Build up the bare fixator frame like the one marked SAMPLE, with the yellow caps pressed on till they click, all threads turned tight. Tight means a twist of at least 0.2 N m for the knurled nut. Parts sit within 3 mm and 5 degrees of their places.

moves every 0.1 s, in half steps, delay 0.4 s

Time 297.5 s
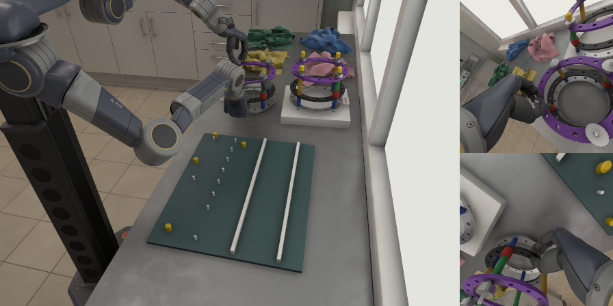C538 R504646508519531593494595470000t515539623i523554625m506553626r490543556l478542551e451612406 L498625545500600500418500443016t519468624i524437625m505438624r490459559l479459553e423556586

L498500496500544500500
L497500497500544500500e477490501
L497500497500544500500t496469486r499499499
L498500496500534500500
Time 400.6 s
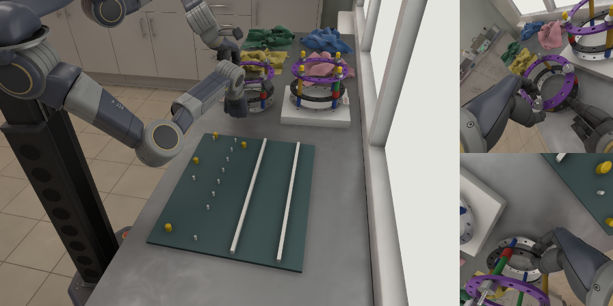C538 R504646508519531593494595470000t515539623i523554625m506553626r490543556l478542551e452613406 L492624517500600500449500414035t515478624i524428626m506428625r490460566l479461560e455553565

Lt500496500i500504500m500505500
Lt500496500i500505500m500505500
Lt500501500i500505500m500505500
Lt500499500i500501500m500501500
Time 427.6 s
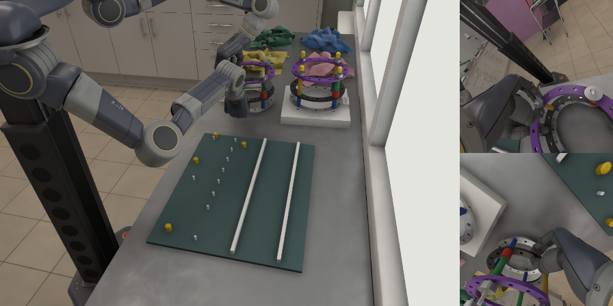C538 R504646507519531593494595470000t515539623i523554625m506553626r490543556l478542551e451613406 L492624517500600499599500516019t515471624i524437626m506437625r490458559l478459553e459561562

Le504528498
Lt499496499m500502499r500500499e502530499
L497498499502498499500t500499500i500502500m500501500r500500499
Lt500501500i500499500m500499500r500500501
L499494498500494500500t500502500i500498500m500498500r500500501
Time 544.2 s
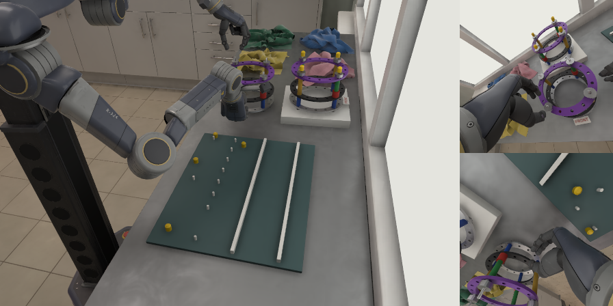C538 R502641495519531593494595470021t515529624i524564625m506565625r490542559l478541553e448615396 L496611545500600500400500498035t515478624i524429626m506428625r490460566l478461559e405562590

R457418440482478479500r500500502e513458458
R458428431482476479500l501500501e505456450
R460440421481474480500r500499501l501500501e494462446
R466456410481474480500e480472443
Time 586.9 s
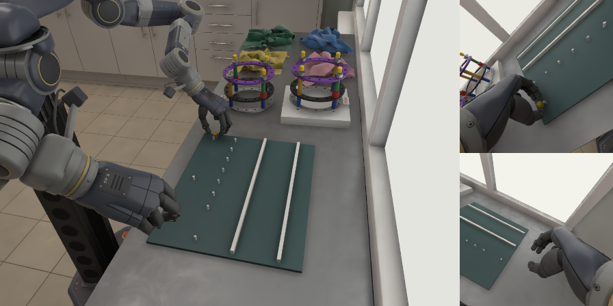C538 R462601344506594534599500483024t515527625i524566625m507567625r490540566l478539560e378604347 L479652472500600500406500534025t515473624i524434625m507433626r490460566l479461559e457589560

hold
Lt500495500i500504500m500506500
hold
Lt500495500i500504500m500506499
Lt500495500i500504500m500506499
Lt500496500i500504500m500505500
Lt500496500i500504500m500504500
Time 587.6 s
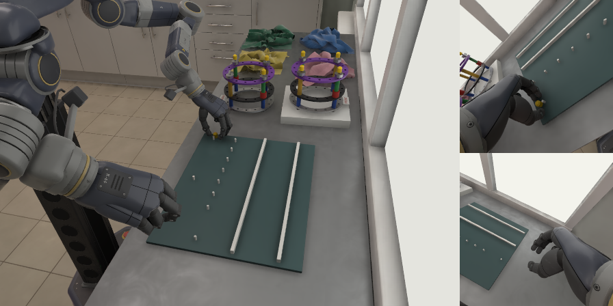C538 R462601344506594534599500483024t515527625i524566625m507567625r490540566l478539560e378604347 L479653472500600500406500534023t515473624i524434625m507435626r490460566l479461559e456590560

Lt500501500i500504500m500499500
Li500504500
Lt500500499i500505500
Li500505500
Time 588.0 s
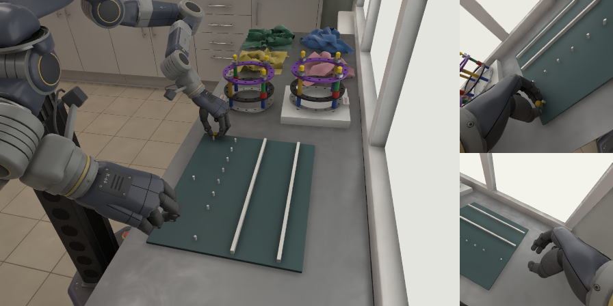C538 R462601344506594534599500483024t515527625i524566625m507567625r490540566l478539560e378604347 L479653472500600500406500534011t515467625i524440625m507442625r490460566l479461559e456590560

hold
Lt501495499i499501499m500502499r500500499
Lt501490498i498503498m499504498r500500497l500499498
Lt501489497i498504498m499505498l501500497
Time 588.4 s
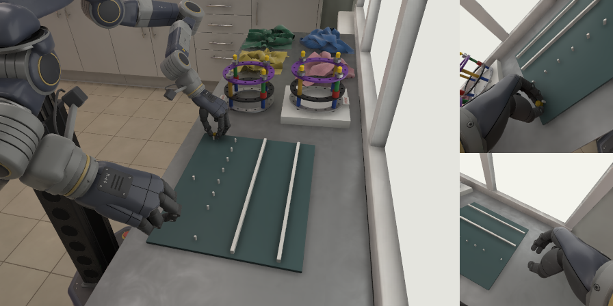C538 R462601344506594534599500483024t515527625i524566625m507567625r490540566l478539560e378604347 L479653472500600500406500534010t515468625i524444625m507441625r490460566l479461559e456590560

L496490502i499505498r500500497
L498470501i499506498r500500497l501500498
L499448503500498500500m500505498r500500497l500500498
L499426509500494500500r500500497l500500498e510462504
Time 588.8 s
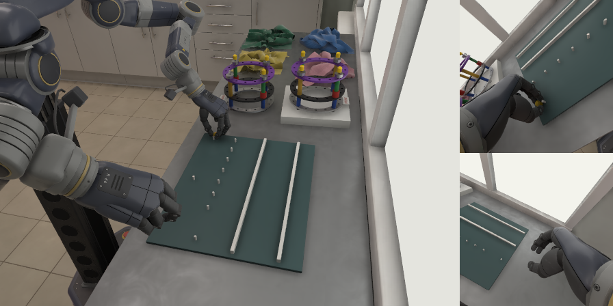C538 R462601344506594534599500483024t515527625i524566625m507567625r490540566l478539560e378604347 L479653472500600500406500534007t515465624i524445625m506442625r490460565l479461559e456590560

L504416524500492500500r500500497l500500498e502452514
L512422549500486500500t500491497m500505498l500499498e482450540
L518434573500480500500r500499497l500499498
L521444586500478500500
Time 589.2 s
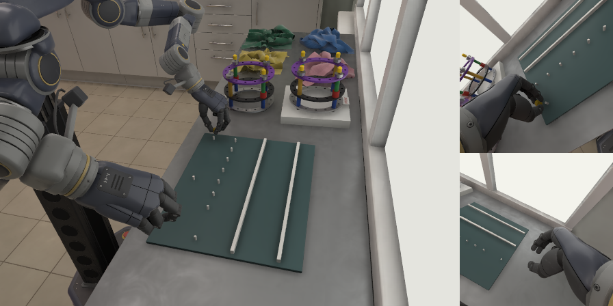C538 R462601344506594534599500483024t515527625i524566625m507567625r490540566l478539560e378604347 L479647472500600500406500533005t515464624i524446625m506442625r490460562l479461556e457588560

L523448590500478500500e439464561
L523450590500478500500r499499499l500499499
L522452588500478500500
L523454586500478500500
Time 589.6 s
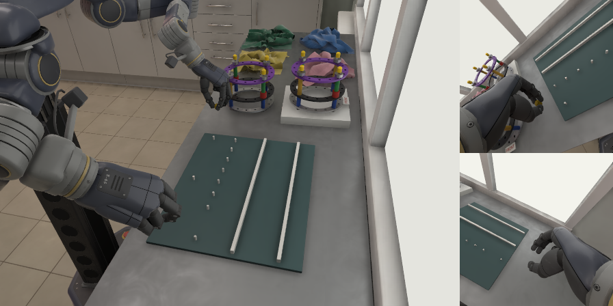C538 R462601344506594534599500483024t515527625i524566625m507567625r490540566l478539560e378604347 L482630482500600500403500523005t515464624i524446625m506442625r490460558l479460553e454578568

L520460578500480500500r500499499l500499499e445474530
L517474567500484500500
L512492549502486499500
L505510526502490499500
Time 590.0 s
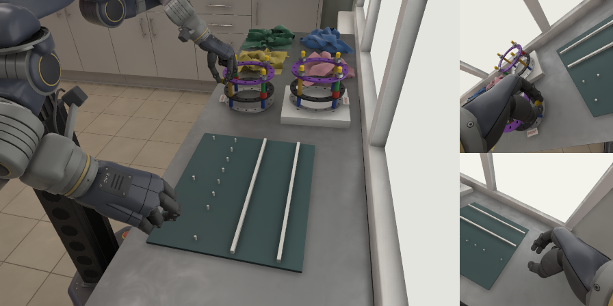C538 R462601345506594534599500483024t515527625i524566625m507567625r490540566l478539560e378604347 L487619501500600500400500506005t515464624i524446625m506442625r490458557l478459552e439571580

L502518510
L499512503500498500500
L498504501
hold
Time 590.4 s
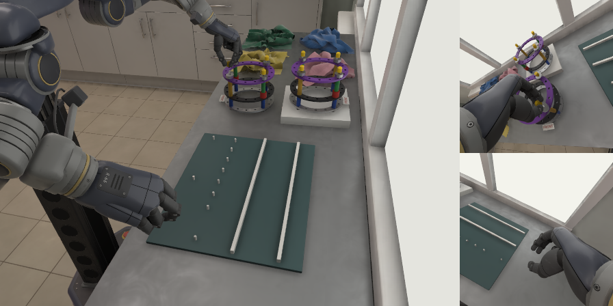C538 R462601345506594534599500483024t515527625i524566625m507567625r490540566l478539560e378604347 L491613516500600500400500493005t515464624i524446625m506442625r490458556l478458551e429568585

hold
hold
hold
L497500499
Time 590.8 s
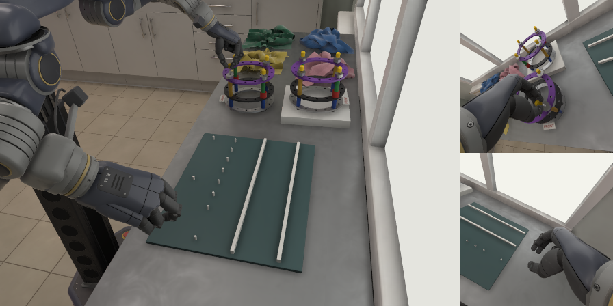C538 R462601345506594534599500483024t515527625i524566625m507567625r490540566l478539560e378604347 L492616517500600500400500490005t515464624i524446625m506442625r490458556l478458551e429570585

hold
Lt499491498r500499500
hold
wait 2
L496502500
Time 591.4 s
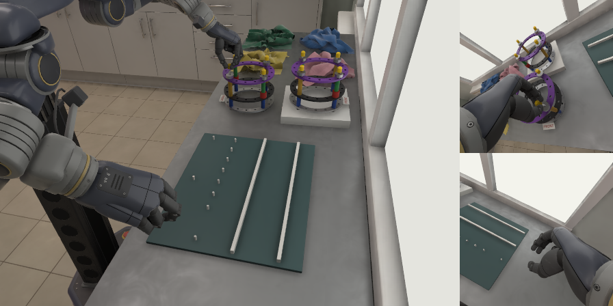C538 R462601345506594534599500483024t515527625i524566625m507567625r490540566l478539560e378604347 L492616517500600500400500491005t515464624i524446625m506442625r490458556l478458551e429570585

L496506500498500501500
L497508499
L498506501
L498506501
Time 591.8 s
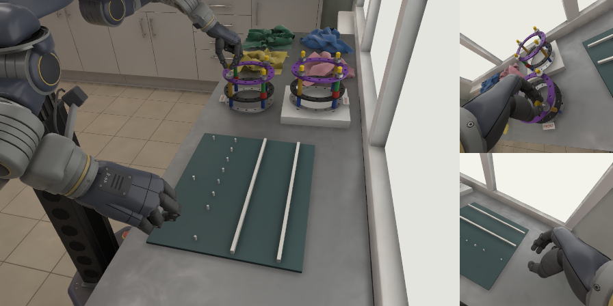C538 R462601345506594534599500483024t515527625i524566625m507567625r490540566l478539560e378604347 L492616517500600500400500491005t514465624i524447625m506442625r490457556l478458551e429570585

L498506501
L498508501
L498508501t502490497i499503499
hold
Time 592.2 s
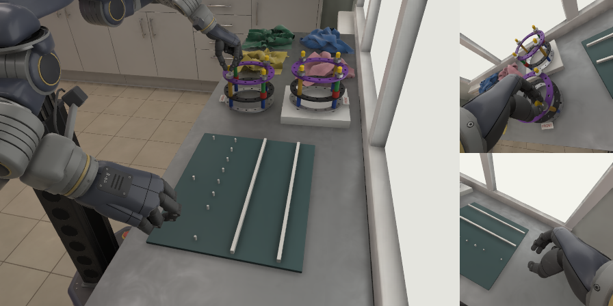C538 R462601345506594534599500483024t515527625i524566625m507567625r490540566l478539560e378604347 L491618516500600499400499491005t514465624i524447625m506442625r490457556l478458551e429571585

hold
L497500499
hold
hold
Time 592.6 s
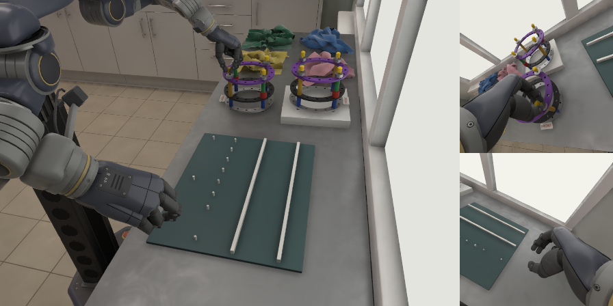C538 R462601345506594534599500483024t515527625i524566625m507567625r490540566l478539560e378604347 L491620516500600499400500491005t514465624i524447625m506442625r490457556l478458551e429572585

hold
Lt500494498i499502499m500504498
Lt500499500i500501500m500501500
L498498501t500501500i500499500m500499500
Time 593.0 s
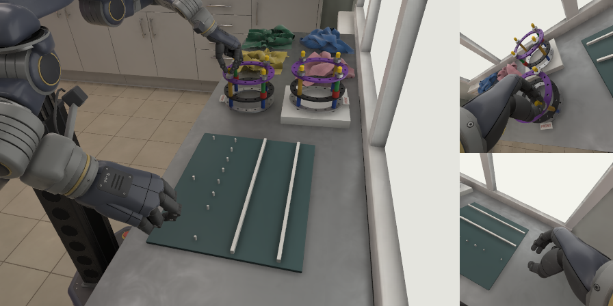C538 R462601345506594534599500483024t515527625i524566625m507567625r490540566l478539560e378604347 L491620516500600499400500491005t514464624i524446625m506442625r490457556l478458551e429572585

Lt500503500i500497500m500498500
Lt500504500i500496500m500496500
Lt501506500i500491500m500494500r500501501l500501501
Lt501506500i500490500m500493500r500500503
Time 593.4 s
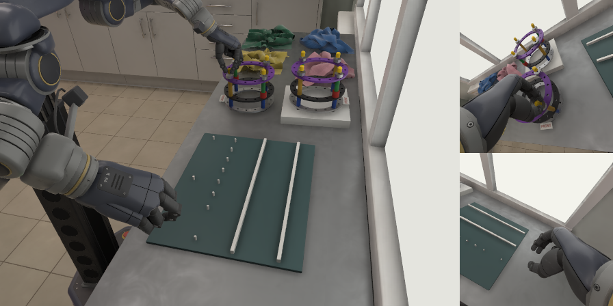C538 R462601345506594534599500483024t515527625i524566625m507567625r490540566l478539560e378604347 L491620516500600499400500491007t514465624i524446625m506441625r490457556l478458551e429572585

Lm500496500r500501504l501502505
Lr500503505l501501504
Lr500502506l501501506
L496498502
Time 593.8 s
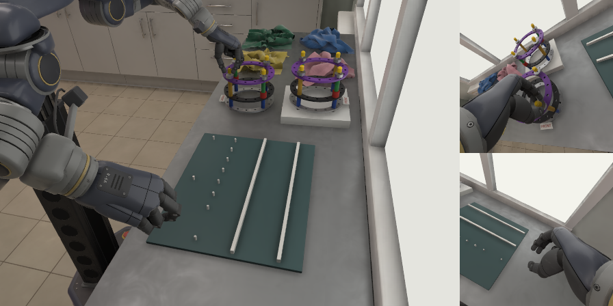C538 R462601345506594534599500483024t515527625i524566625m507567625r490540566l478539560e378604347 L491620516500600499400500491018t514470624i524439625m506436625r490457557l478459551e429572585

L496496502r500499503l500501503
L498490501r500500502
L498480501l500500501
L498468501e503478501
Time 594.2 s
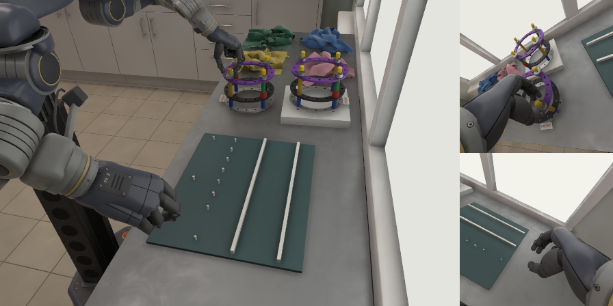C538 R462601345506594534599500483024t515527625i524566625m507567625r490540566l478539560e378604347 L491620516500600499400500491025t515473624i524434625m506433625r490460563l479460557e429572585

L496458502500498494500e497476503
L495460504497498488500e485490506
L493478505495496483500e475508508
L494492507493494479500
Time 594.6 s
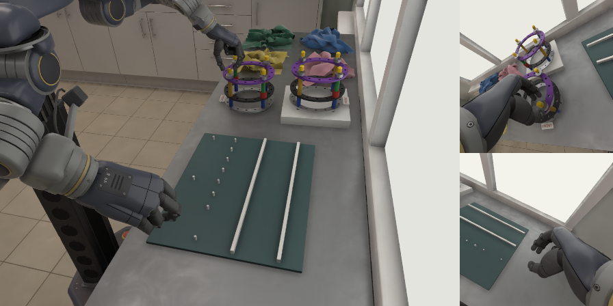C538 R462601345506594534599500483024t515527625i524566625m507567625r490540566l478539560e378604347 L491617516500600499400500491025t515473624i524434625m506433625r490460566l478461559e429571585

L494500507494496481500
L495502504496496486500
L496500502498496490500
L496500502497498493500
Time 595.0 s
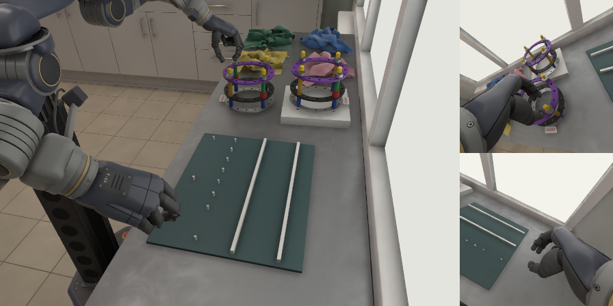C538 R462601345506594534599500483024t515527625i524566625m507567625r490540566l478539560e378604347 L491610517510599497401510488025t515473624i524434625m506433625r490460566l478461559e426569586

hold
hold
hold
hold
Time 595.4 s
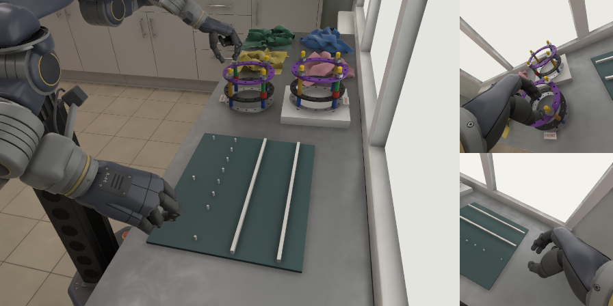C538 R462601345506594534599500483024t515527625i524566625m507567625r490540566l478539560e378604347 L491610517520598494403519485025t515473624i524434625m506433625r490460566l478461559e421573587

Lt502499500i500497501
L498498501t522492499i501486502m500490503r500501504l500500501
Lt544471488i503457495m500466504r499496528l500501510
Lt549453472i503434478m499436493r494459553l494485537
Lt528442459i501445475m498428475r491407535l484443541
Lt500449460i500467477r491402502l479422517
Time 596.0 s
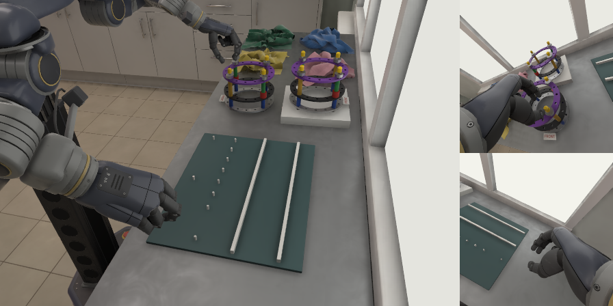C538 R462601345506594534599500483024t515527625i524566625m507567625r490540566l478539560e378604347 L491610517521598494403520484026t516473624i524432626m506433625r490460566l478461559e420574588

Lt489468475i500488488r498435478l486437493
Lt494486487i500497497r501478483l493470484
Lt498501501i495516514m499514511r502500500l499491492
Lt495518511i490549528m499561521r502533519l501511507
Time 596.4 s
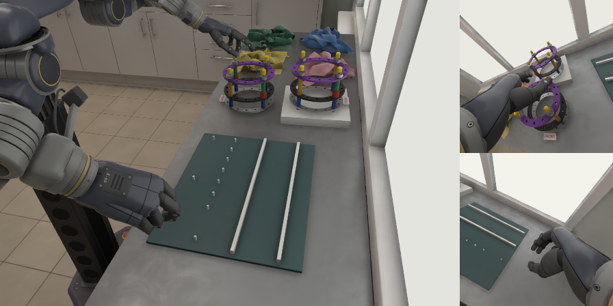C538 R462601345506594534599500483024t515527625i524566625m507567625r490540566l478539560e378604347 L491610517521598494403520484042t570420592i526365606m505360615r482396621l468428605e420574588

Lt484533514i491578525m501597495r505582511l511553512
Lt472543506i497575510m502587460r507595470l518577486
Lt469540494i500545499m502546454r506565450l515561463
Lt478527493i500515497m501512474l511526462
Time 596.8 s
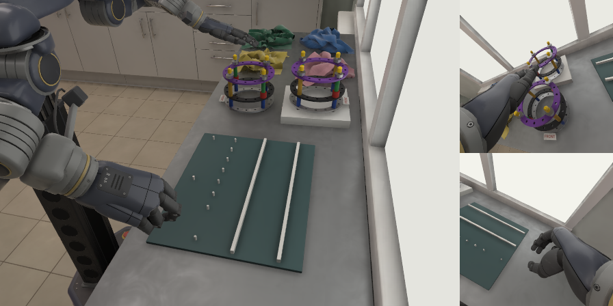C538 R462601345506594534599500483024t515527625i524566625m507567625r490540566l478539560e378604347 L491610517521598494403520484023t560400577i523368608m504358612r482360602l458382589e420574588

Lt490512496i500504499m501503492l504504482
Lt495503498i500503499m500500495r500500494l501501494
L498504501t498502499l501500496
L498516501m500499497
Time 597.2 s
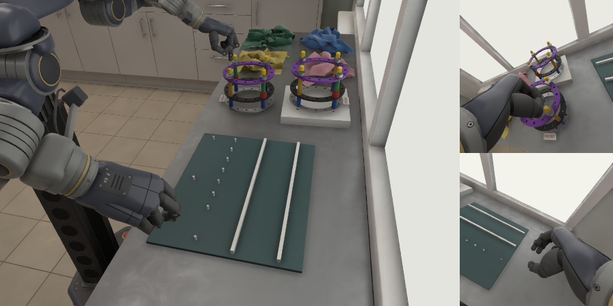C538 R462601345506594534599500483024t515527625i524566625m507567625r490540566l478539560e378604347 L491610517521598494403520484000t531447585i517449625m506456581r490460576l476460572e420574588

L496526502t498501498r500500499
L496526502t498500499
L496522502502500499500e499508498
L498514501e499502503
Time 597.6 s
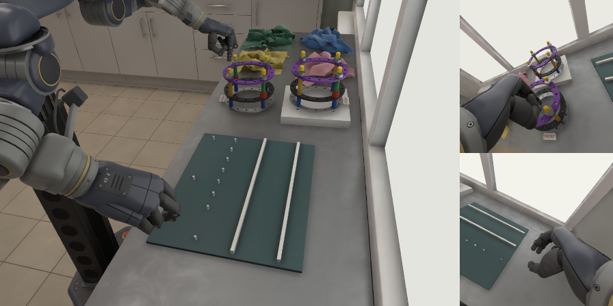C538 R462601345506594534599500483024t515527625i524566625m507567625r490540566l478539560e378604347 L491611517521598494403520485000t523455582i517452625m506457575r490460567l478462561e420575588

L498510501e498504501
L498512501i500501500e498508501
L496516502i500501500e499510498
L496522502i500501500e499510498
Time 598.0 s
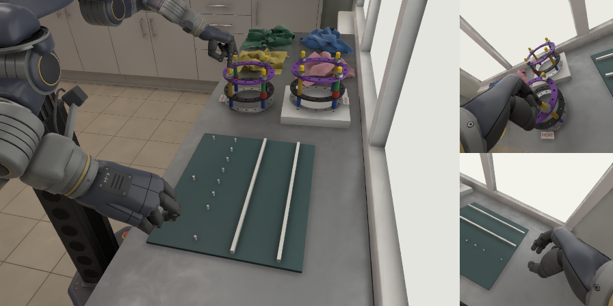C538 R462601345506594534599500483024t515527625i524566625m507567625r490540566l478539560e378604347 L491616517521598495403520485000t521456580i517452624m506456574r490460566l478461560e419578587

L497526503499500503500i500501500
L496530502
L496534502
hold
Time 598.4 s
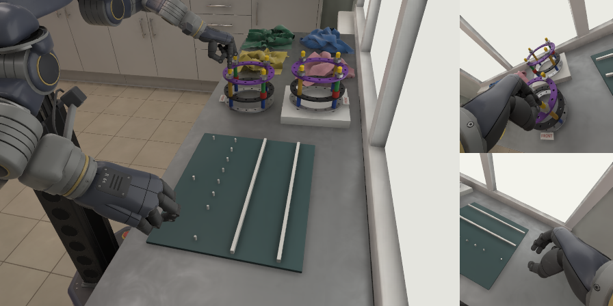C538 R462601344506594534599500483024t515527625i524566625m507567625r490540566l478539560e378604347 L491617517523597495404522485000t521456580i517451625m506456574r490460566l478461560e419579587

Li501504499
hold
Li501504499
Li500504499
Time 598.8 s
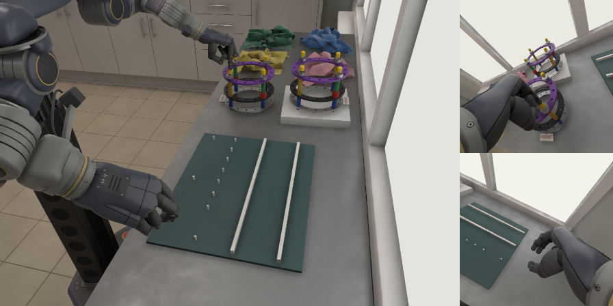C538 R462601344506594534599500483024t515527625i524566625m507567625r490540566l478539560e378604347 L491618517524597494404523485000t521456580i517450625m506456574r490460566l478461560e418580587

L494526502
L494518502i500504499
L494510502
L496502502i501504499
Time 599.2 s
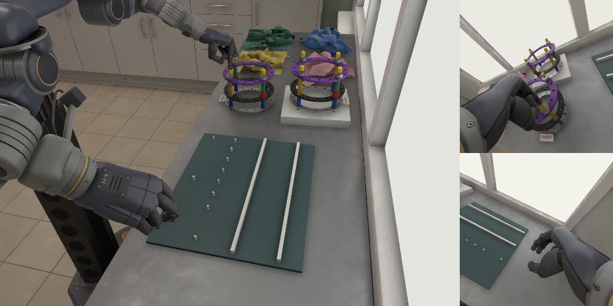C538 R462601344506594534599500483024t515527625i524566625m507567625r490540566l478539560e378604347 L491618517524597494404523485000t521456580i517451625m506456574r490460566l478461560e418580587

L496494502i501505498
L494490502
L496488502i500502499
Li499497501
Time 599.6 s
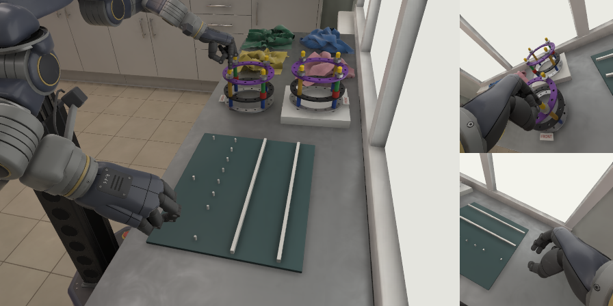C538 R462601344506594534599500483024t515527625i524566625m507567625r490540566l478539560e378604347 L491617517522597494404521485000t521456580i517451625m506456574r490460566l478461560e418579587

Li499496502
hold
hold
L494502500
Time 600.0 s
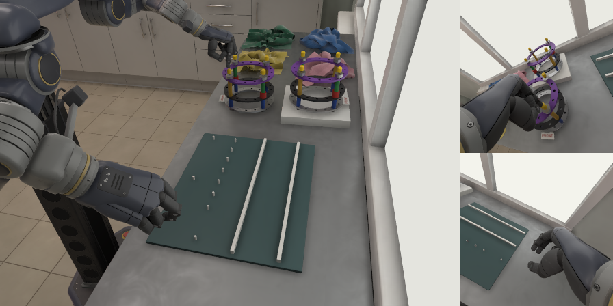C538 R462601345506594534599500483024t515527625i524566625m507567625r490540566l478539560e378604347 L491616518521598494403520485000t521456580i518456623m506456574r490460566l478461560e419578587

L491502499
L493504499
L496508500
L498512501e500500500
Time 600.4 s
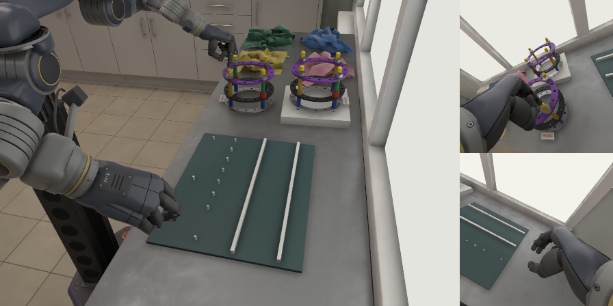C538 R462601345506594534599500483024t515527625i524566625m507567625r490540566l478539560e378604347 L491616517521598494403520485000t521456580i517452624m506456574r490460566l478461560e419578587

L498512501
L498518501
L499524503
L497530503
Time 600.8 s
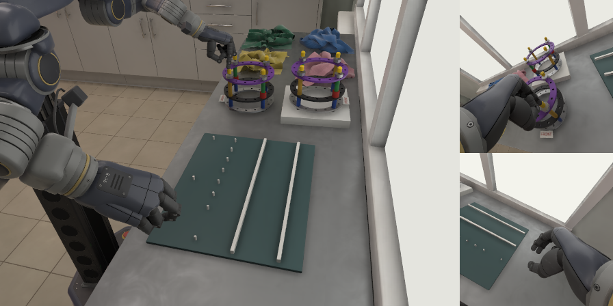C538 R462601345506594534599500483024t515527625i524566625m507567625r490540566l478539560e378604347 L490617517521597494403520485000t521456580i517452624m506456574r490460566l478461560e419579587

L497534503
hold
L499534503
hold
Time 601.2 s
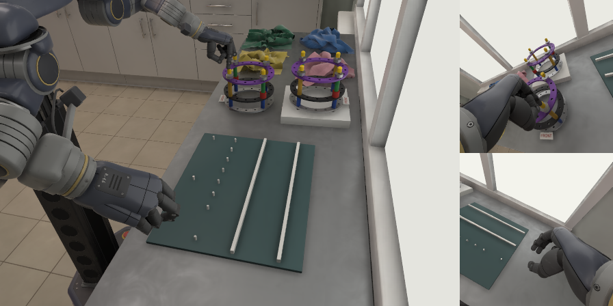C538 R462601344506594534599500483024t515527625i524566625m507567625r490540566l478539560e378604347 L490617517524597494404522485000t521456580i517453624m506456574r490460566l478461560e418579587

hold
L499512503
L505490502
L536476498i500499500e538476493
L566470492i500501500e559476486
L583480486e569486477
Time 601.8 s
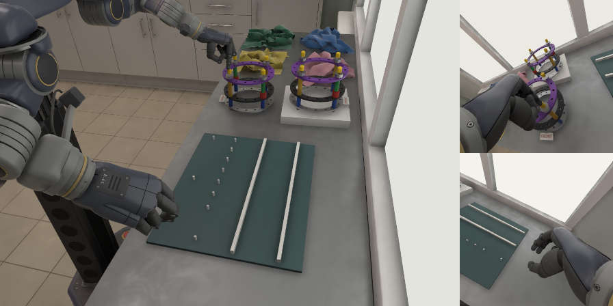C538 R462601344506594534599500483024t515527625i524566625m507567625r490540566l478539560e378604347 L490617517524597494404523485000t521456580i517453624m506456574r490460566l478461560e418580587

L587492485e568492471
L578498489e556492474
L564500492
L542506495
